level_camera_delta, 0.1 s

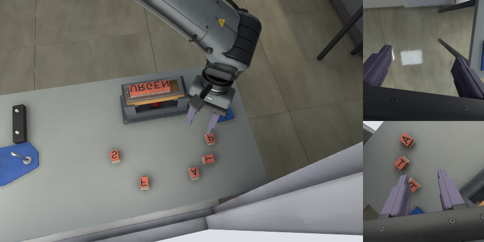R 77 587 242, -15 92 -35, -92 0 39, 44. L 508 406 323, -6 99 -16, -100 -6 4, 94. Base. Camera 1536, 5 92 39, 100 -5 0

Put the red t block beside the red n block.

R512509483499482500500 B500500500
